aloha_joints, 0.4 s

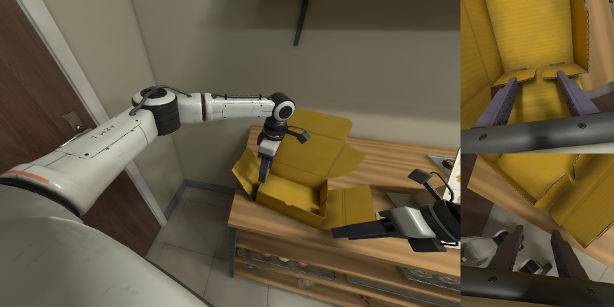R joints 91 57 -101 107 109 -58 12, 439 -152 910, 1 49 -87, 50 -75 -42, 50. L joints 90 19 -95 69 92 -85 -40, 557 105 906, 1 0 -100, -100 1 -1, 69. Torso joints 365. Base. Head 28 41. Camera 144 39 1342, 67 35 -66, 47 -89 0
[1.574, 0.330, -1.664, 1.210, 1.602, -1.481, -0.706, 0.54, 1.584, 1.004, -1.763, 1.873, 1.899, -1.018, 0.211, 0.39, 0.365, 0.000, 0.000, 0.000, 0.484, 0.716]

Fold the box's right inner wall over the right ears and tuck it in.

[1.566, 0.324, -1.667, 1.194, 1.602, -1.478, -0.715, 0.54, 1.451, 1.114, -1.706, 1.522, 2.198, -1.116, 0.169, 0.32, 0.365, 0.000, 0.000, 0.000, 0.484, 0.716]
